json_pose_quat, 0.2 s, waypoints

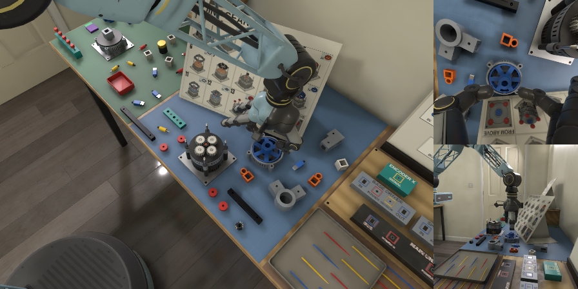R 745 -388 75, 0 0 -100, 2 100 0, 45, tips 0 -35 158, 30 125 157, 0 33 160, -30 124 157. Camera 331 -525 746, 41 31 -86, 58 -82 -2
{"arm": {"position": [0.745, -0.388, 0.075], "rotation": [0.000, 0.010, 1.000, 0.001], "gripper": 0.045, "thumb": [0.000, -0.035, 0.158], "index": [0.030, 0.125, 0.157], "middle": [0.000, 0.033, 0.160], "ring": [-0.030, 0.124, 0.157]}}

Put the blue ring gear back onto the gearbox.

{"arm": {"position": [0.745, -0.388, 0.064], "ring": [-0.030, 0.125, 0.158]}}
